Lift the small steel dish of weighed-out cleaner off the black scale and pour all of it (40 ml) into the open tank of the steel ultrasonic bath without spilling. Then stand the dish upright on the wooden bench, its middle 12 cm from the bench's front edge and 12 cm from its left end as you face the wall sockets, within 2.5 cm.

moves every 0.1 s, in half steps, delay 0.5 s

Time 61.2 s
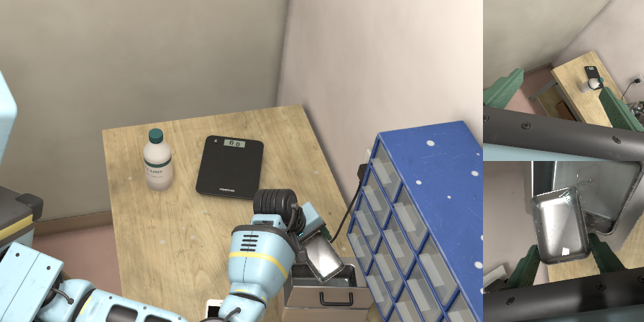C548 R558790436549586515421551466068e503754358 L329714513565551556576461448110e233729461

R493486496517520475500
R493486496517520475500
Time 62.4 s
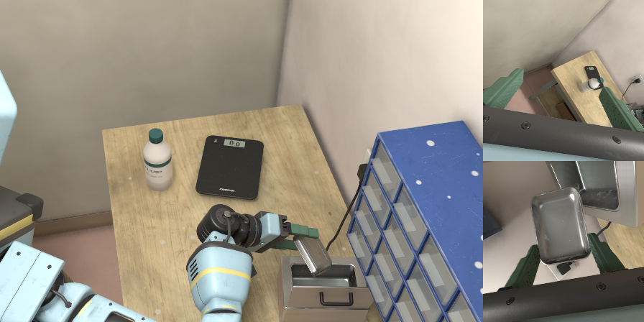C548 R553780434591539512459589521068e500757352 L329714513565551556576461448110e233729461

hold
R497500501498498503500
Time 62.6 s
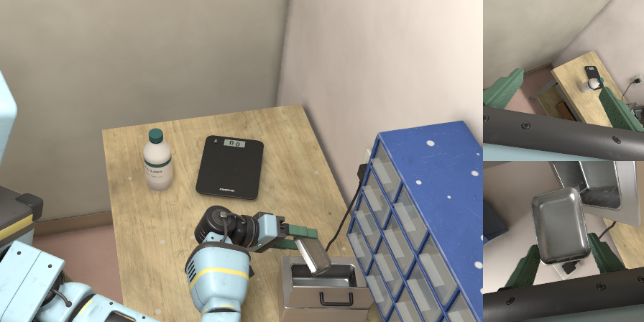C548 R553780434593536511462590524068e500757352 L329714513565551556576461448110e233729461

R494502503494496506500
R489502507490492510500
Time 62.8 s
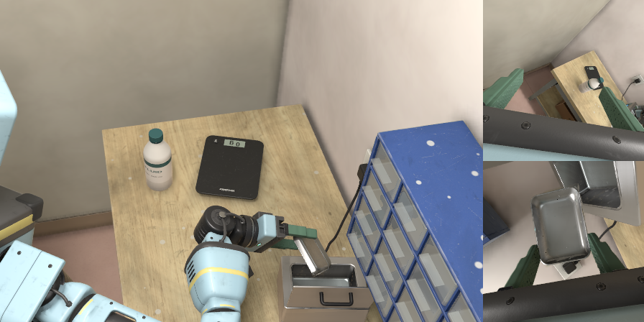C548 R553780434593536511462589524068e500757352 L329714513565551556576461448110e233729461

R480502514486486517500
R474502522480482523500
